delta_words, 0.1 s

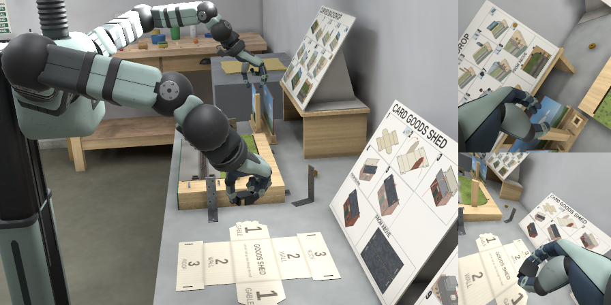R 7 400 848, -14 95 27, 88 0 47, 26, tips 13 17 105, 19 55 105, 5 55 105, -9 37 47. L 62 390 1663, 2 100 2, -100 2 8, 26, tips 13 -20 104, 20 -58 105, 5 -59 105, -8 -34 56. Base. Camera 590, -2 35 94, 100 5 0

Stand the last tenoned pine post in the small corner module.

R right 0 close 15t501509499i499495499m500496499r500500500 L right 6 down 5 away 33 tipnear 1 ccw 6 open 1t500500500i500500500m500500500r500500500 B500500500
